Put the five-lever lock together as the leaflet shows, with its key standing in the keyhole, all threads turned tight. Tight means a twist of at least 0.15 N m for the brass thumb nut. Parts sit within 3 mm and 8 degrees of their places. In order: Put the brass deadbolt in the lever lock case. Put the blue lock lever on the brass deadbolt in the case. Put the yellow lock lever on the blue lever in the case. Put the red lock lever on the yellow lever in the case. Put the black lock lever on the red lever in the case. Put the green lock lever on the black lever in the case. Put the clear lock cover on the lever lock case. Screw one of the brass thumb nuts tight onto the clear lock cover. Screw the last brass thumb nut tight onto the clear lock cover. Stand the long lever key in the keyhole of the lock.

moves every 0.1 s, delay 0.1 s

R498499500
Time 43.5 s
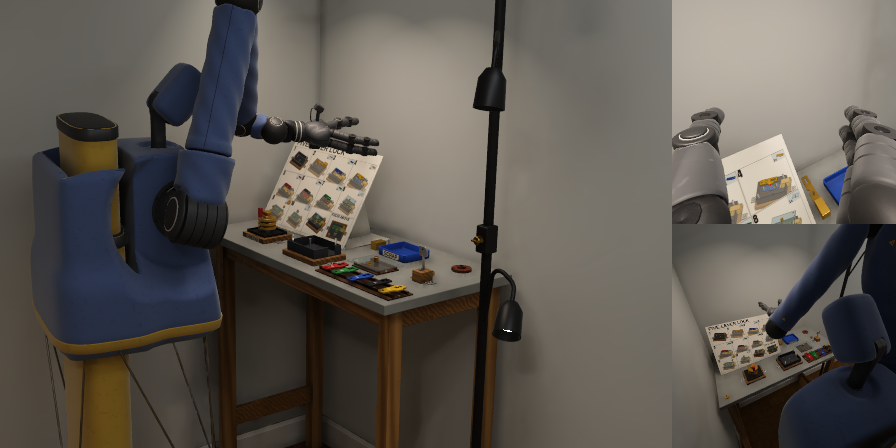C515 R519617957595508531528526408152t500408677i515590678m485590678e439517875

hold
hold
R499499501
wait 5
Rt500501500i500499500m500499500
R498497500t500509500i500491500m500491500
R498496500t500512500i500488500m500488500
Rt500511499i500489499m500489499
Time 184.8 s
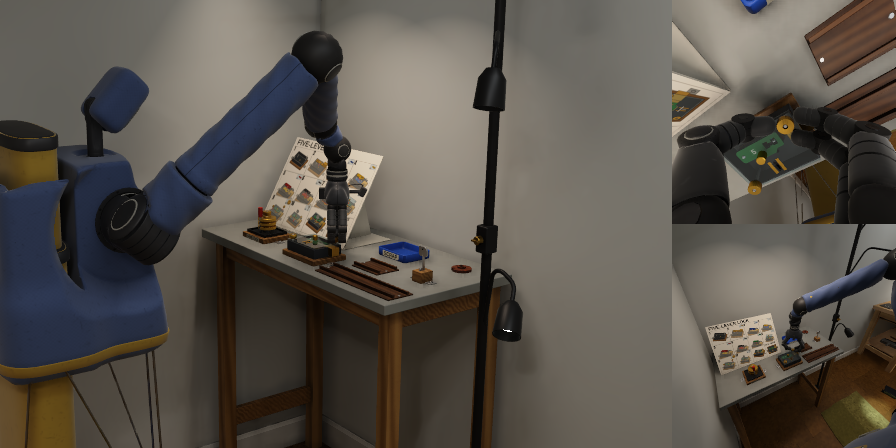C515 R501687922500600500522500402018t500479658i515520660m485520660e485547823

R498498499500451500500
R498499500500451500500
R498500500500452499500
R498500499500455499500e507506498
R498500499500460499500t500505500i500496500m500495500e526521489
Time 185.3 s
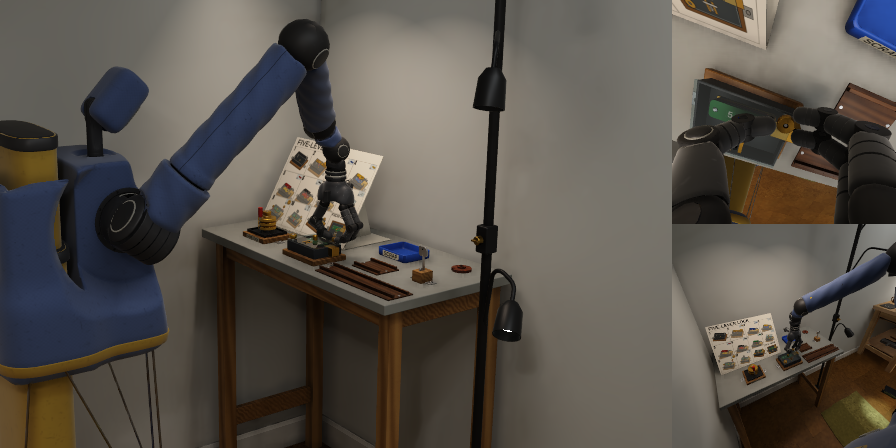C515 R501687922500600500591500458018t500479658i515520660m485520660e480542825

R500501499500469500500e530526488
R500501499499479500500i500496500m500495500e524522493
R498499500499489500500t500499500i500501500m500500499
Rt500502498i500499499m500499499
Rt500505497i500496498m500497498
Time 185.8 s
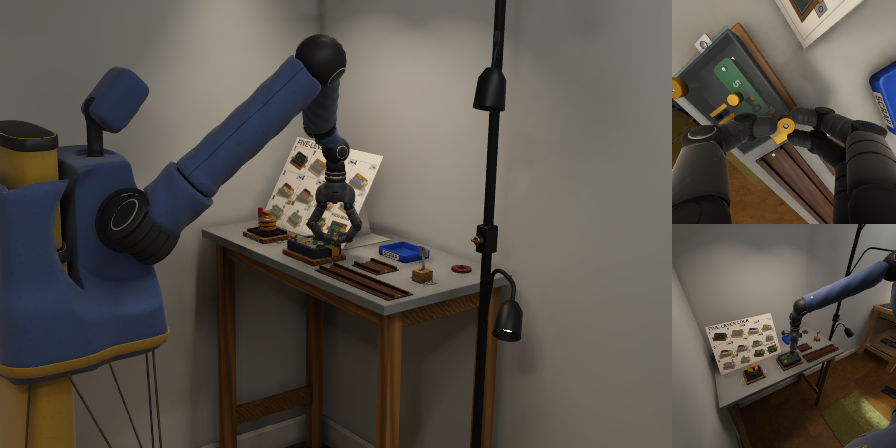C515 R500688921500600500600500500013t500481658i515518660m485516660e489550821

Rt500507496i500494497m500495497
R499499500500502500500t500506497m500496498e506507499
R499499500500509500500i500494498m500496499e512512496
R499499500500518500500t500506497
R499499501500529500500
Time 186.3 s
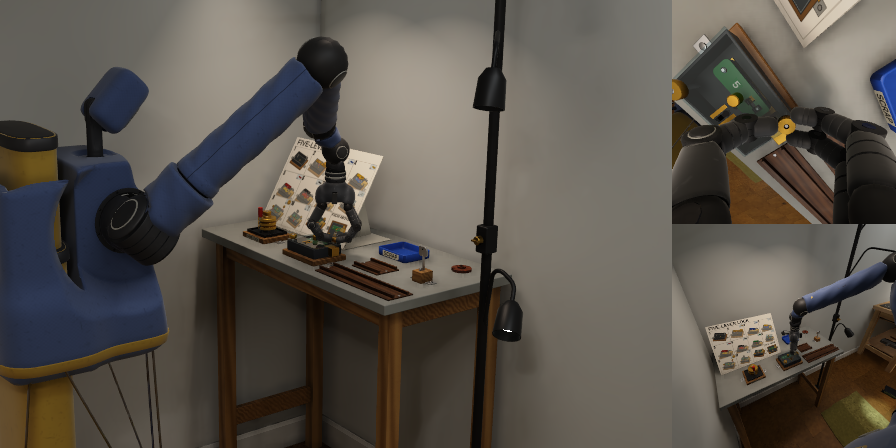C515 R500688921500600500600500490009t500482658i515516659m485513659e492553820

R499499501500539500500
R500499501500545500500
R500499501500548500500e512514498
R500499501500549500500
R500499501500549500500
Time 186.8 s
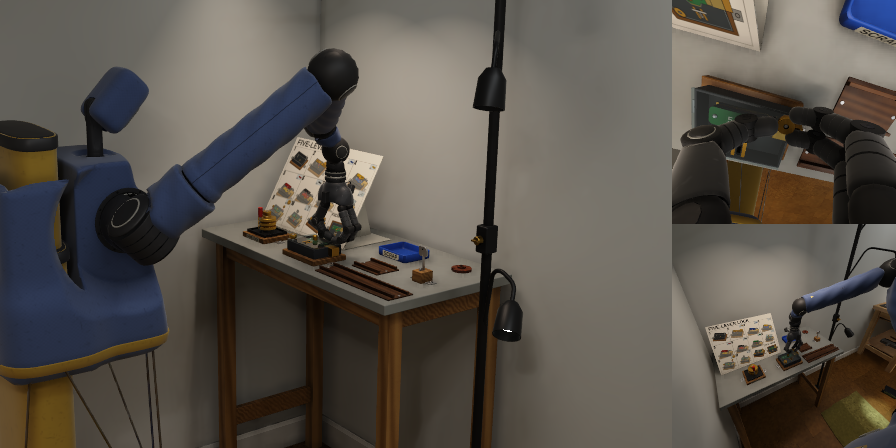C515 R501688922500600500556500417009t500482658i515515659m485513659e498560818

R501499500501549500500e512514497
R501499500501549500500
R500499500500549500500
R501500500500549501500e510514498
R501499499500548500500
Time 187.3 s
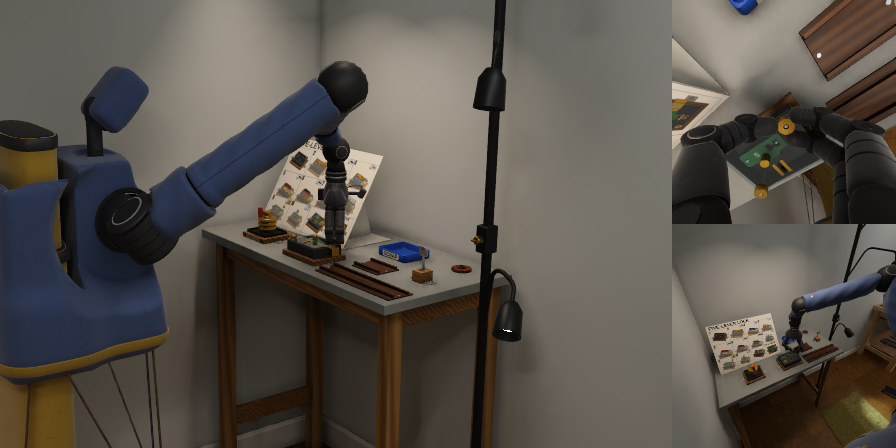C515 R501688922500600500468500405008t500483658i515515659m485513659e504567817

R500499499500548500500
R500500499501549500500e510514497
R500499498501549500500
R499499498500549500500
R499500498500549501500e508513498
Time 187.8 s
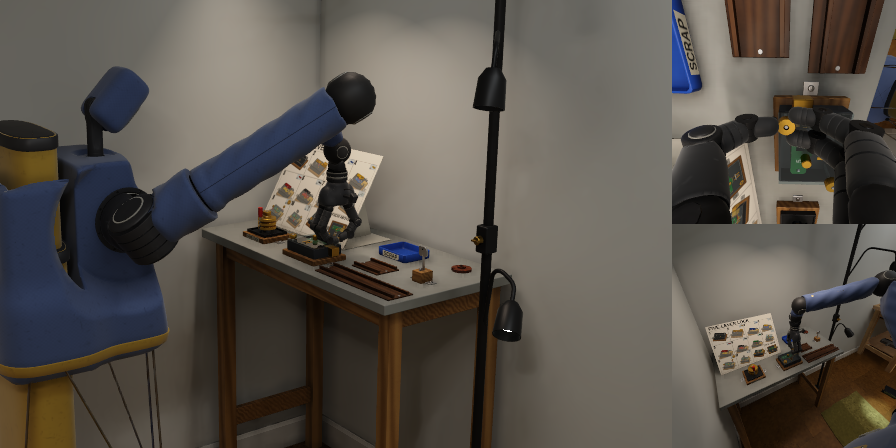C515 R502688922500600500405500468008t500483658i515514659m485514659e508573815

R499499498500548501500
R499499498500549500500
R498500499500549500500e507512498
R498499499500548500500
R498499499500548500500e506511498
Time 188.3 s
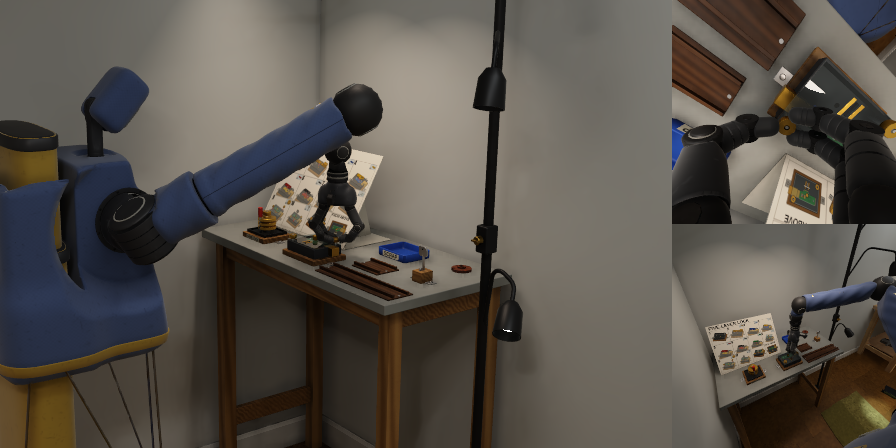C515 R502688921500600500417500556008t500484657i515514659m485514659e512579814

R498500499500549500500
R497499499500549500500t500505498i500495498m500495498e506510499
R497499499500548500500
R497500500500546500500
R498500500501545500500e501503499
